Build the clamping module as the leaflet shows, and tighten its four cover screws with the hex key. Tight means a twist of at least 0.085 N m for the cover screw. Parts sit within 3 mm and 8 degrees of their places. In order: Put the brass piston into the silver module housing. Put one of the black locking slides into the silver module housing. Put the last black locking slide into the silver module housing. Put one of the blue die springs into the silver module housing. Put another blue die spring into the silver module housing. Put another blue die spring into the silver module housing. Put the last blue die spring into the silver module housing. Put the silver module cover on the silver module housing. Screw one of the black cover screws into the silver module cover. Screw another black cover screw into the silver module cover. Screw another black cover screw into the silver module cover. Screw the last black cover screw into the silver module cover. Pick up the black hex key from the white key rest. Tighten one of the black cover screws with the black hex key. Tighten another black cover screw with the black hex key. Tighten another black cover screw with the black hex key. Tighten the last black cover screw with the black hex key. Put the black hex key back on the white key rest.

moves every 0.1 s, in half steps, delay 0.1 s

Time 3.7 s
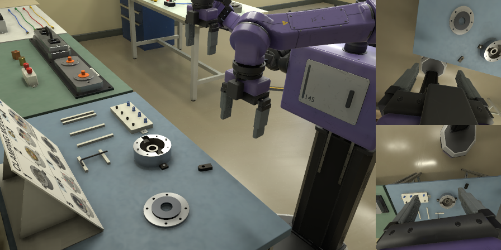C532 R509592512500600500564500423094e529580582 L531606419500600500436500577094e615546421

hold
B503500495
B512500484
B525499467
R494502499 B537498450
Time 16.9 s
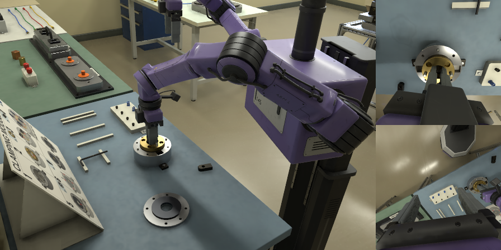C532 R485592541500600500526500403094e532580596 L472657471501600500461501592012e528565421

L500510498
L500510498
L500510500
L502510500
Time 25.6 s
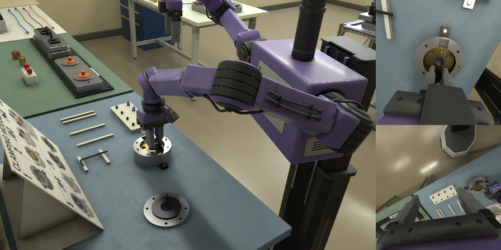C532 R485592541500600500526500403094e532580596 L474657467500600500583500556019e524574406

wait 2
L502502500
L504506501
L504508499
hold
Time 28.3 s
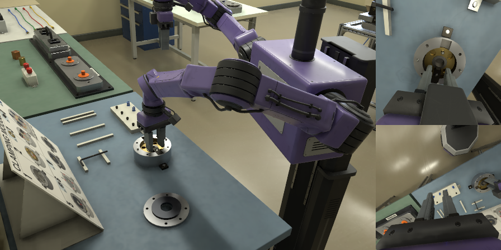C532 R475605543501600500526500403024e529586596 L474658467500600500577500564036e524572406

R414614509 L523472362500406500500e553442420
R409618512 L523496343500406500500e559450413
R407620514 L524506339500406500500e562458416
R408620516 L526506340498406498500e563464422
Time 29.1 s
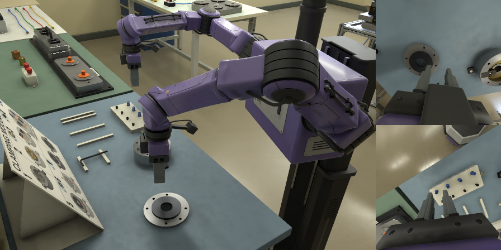C532 R446643547501600500526500403024e517590591 L482652421500600500483500598036e544556382

R470572504 L527506338500406500500e560486452
R489542502 L527506338498408500500e555492457
R498518502 L528508340498408500500e550496462
L526520348498412498500e534504469
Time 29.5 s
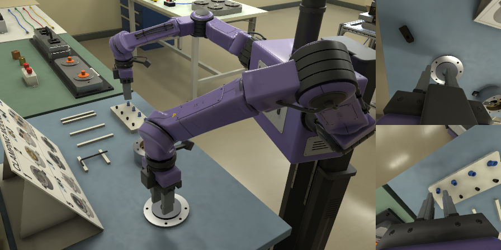C532 R440657548501600500526500403024e513592588 L486653395500600500435500576036e554553373

L522532366498420500500e520510474
L516548405498444500500
L508552446
L505540479
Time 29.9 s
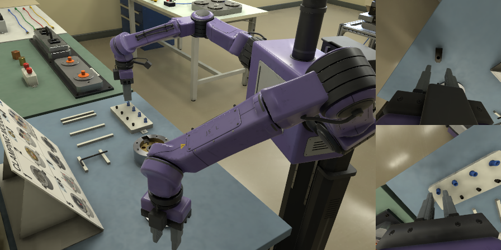C532 R440657548500600500526500403024e513592588 L489657372501600500408500539036e558555368

hold
hold
L500500500
L500500500
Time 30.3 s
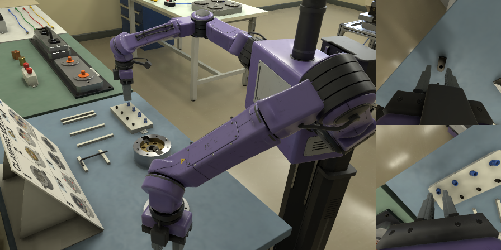C532 R439657548500600500526500403024e513592588 L490662369501600500406501535036e557556367

hold
L499500506500498500500
L494502515502496500500
L494512519502494500500
L494528515
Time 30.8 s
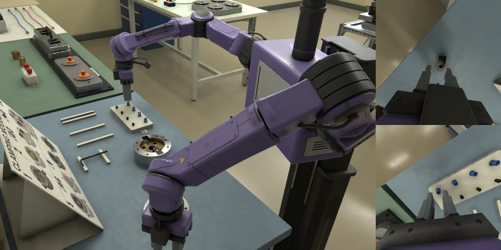C532 R440657548500600500526500403024e513592588 L490662370500600500406501535036e556556368

L498538510
L499536504
L500526502
hold
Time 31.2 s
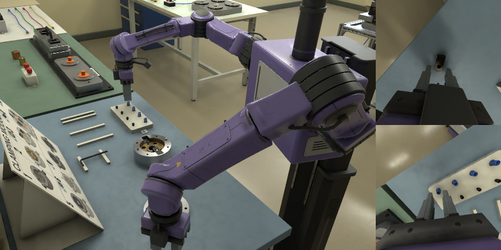C532 R439657548500600500526500403024e513592588 L489667372501600501405500533036e553558369

hold
hold
hold
L500500498500500500464
hold
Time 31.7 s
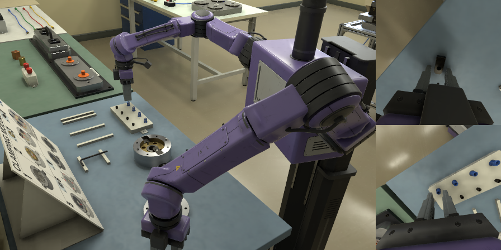C532 R440657548500600500526500403024e513592588 L489669372500600501405500533036e552559369

hold
hold
L500488500500506500500
L500470500500516500500
L496446516500538500500e527488490
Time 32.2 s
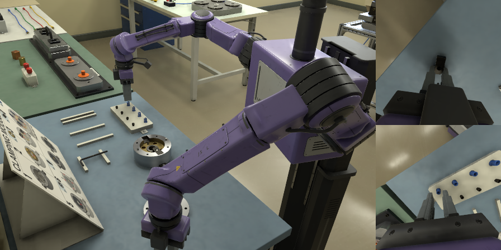C532 R440657548500600500526500403024e513592588 L489669372500600500406500533019e552559369

L492426543500562500500e528484492
L485430583500582500500e512486503
L479452620500590500500e485492521
L473478646500592498500e459500536
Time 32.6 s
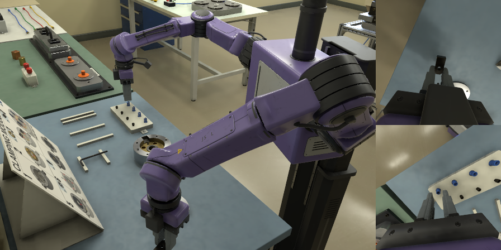C532 R440657548500600500526500403024e513592588 L488659378500600500419500559019e556556368

L470492657500590498500e443508544
L469496661500588500500e437514549
L472496660502588500500e437518553
L472496660502588500500e435522559
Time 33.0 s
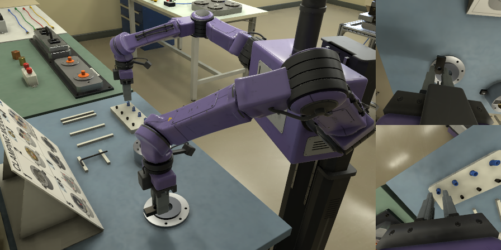C532 R439657548500600500526500403024e513592588 L484656399501600500454501589019e548557375

L471496662502588500500e434526565
L469498661502588500500e433532571
L469498663502588500500e435538578
L469498661502588500500e438544584
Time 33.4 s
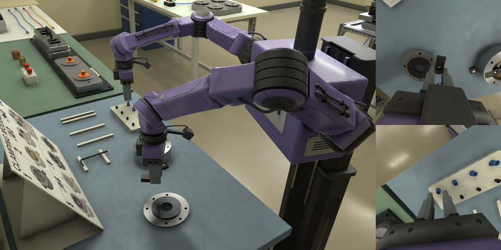C532 R440657548500600500526500403024e513592588 L479655425501600499503501600019e537561385

L469496661502590500500e442548591
L470496659502588502500e447552597
L470496657502586502500e452558602
L475504636502574502500
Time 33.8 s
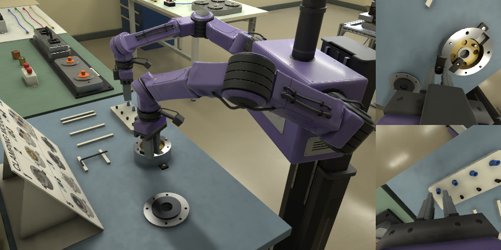C532 R440657548500600500526500403024e513592588 L473655455501600499557500582019e527568400

L482514598502554500500
L489520557502532500500
L495516523
hold
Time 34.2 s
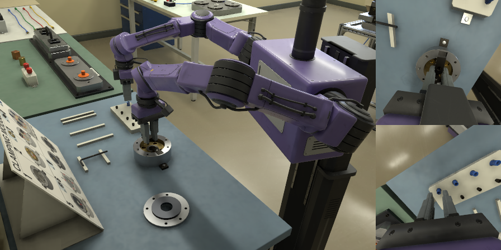C532 R439657548500600500526500403024e513592588 L470656474501600499582500557019e522577414

hold
hold
hold
L498502498
L498506498502498502500
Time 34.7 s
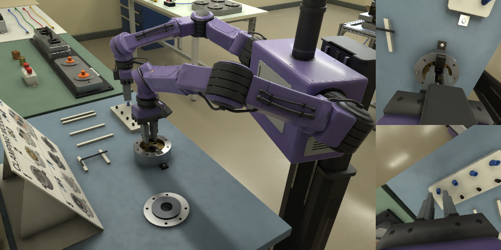C532 R440657548500600500526500403024e513592588 L469657475501600499583500555019e521578414

L499508496
L500506498
L502502500
L505502503
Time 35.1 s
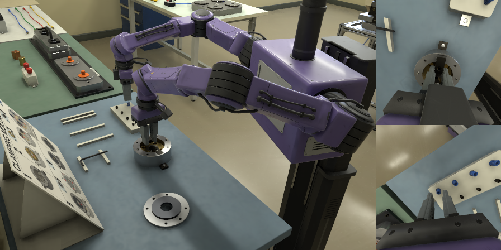C532 R440657548500600500526500403024e513592588 L469658474500600500583500556019e521578414

hold
L504502501
L502502498
L500502498
L500506498
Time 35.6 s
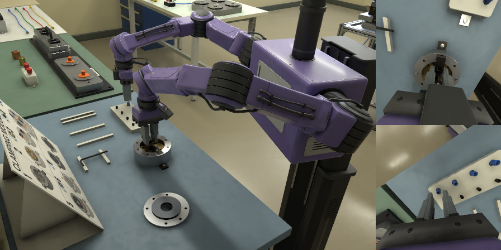C532 R439657548500600500526500403024e513592588 L469659475499600500583501556019e521577414

L498508500
L498512500
L500514500
L500512498
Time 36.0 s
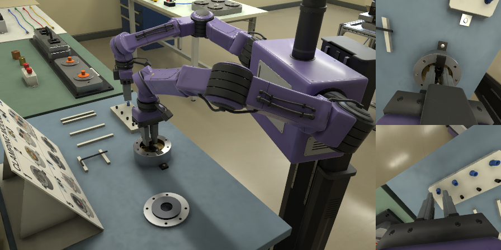C532 R440657548500600500526500403024e513592588 L469660474499600500583501556019e521578414

hold
hold
hold
R500510498 L502500500498500500515
